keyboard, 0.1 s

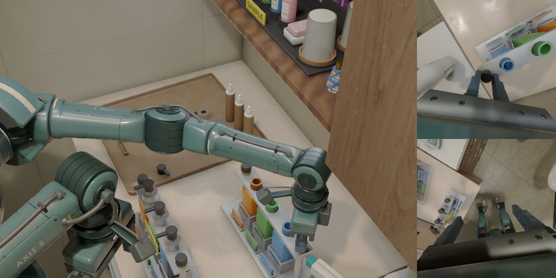R -162 709 472, 0 100 0, -39 0 -92, 110. L 174 916 690, -1 100 0, 27 0 96, 25. Base. Camera 1063, -1 67 74, 100 2 0

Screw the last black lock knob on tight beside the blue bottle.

L> z15
